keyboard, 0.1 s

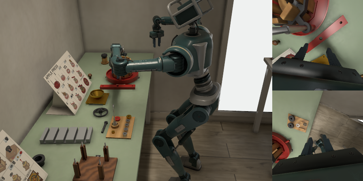R 142 803 2098, 0 100 1, 89 -1 46, 34. L -174 853 1693, -9 99 14, 53 17 -83, 63. Base. Camera 973, -2 51 86, 100 4 0

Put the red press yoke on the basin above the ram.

L> d1 f5 e6
